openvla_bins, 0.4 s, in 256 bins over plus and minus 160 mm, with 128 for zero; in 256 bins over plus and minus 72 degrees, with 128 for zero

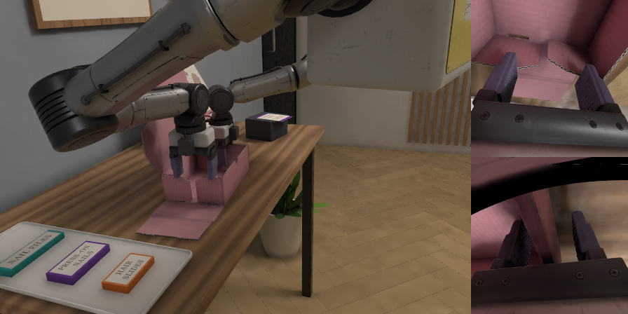R -36 1 1158, 5 94 33, 28 -33 90, 53. L -95 35 931, 5 94 34, 96 4 -26, 75. Base. Camera 1207, -5 -94 -34

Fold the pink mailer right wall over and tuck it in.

128 128 128 128 128 128 0 128 128 128 128 128 128 205 128 128 128
